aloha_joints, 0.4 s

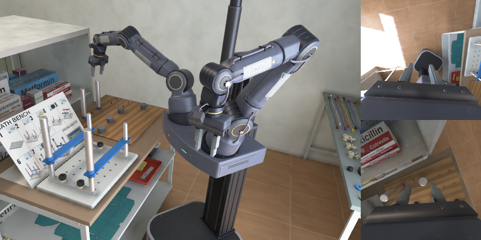R joints 52 47 -42 45 29 62 -11, 282 -813 978, 8 -22 -97, -94 -34 0, 52. L joints -15 -12 -22 113 -25 77 25, 296 337 1139, 0 0 -100, 43 -90 0, 42. Torso joints 576. Base. Camera 765 898 1618, -48 -74 -47, -86 51 8
[-0.259, -0.215, -0.378, 1.973, -0.440, 1.348, 0.430, 0.38, 0.911, 0.823, -0.727, 0.793, 0.504, 1.075, -0.199, 0.47, 0.576, 0.000, 0.000, 0.000]

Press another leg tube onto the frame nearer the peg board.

[-0.259, -0.215, -0.378, 1.973, -0.441, 1.348, 0.431, 0.38, 0.955, 0.862, -0.717, 0.715, 0.514, 1.105, -0.189, 0.47, 0.576, 0.000, 0.000, 0.000]
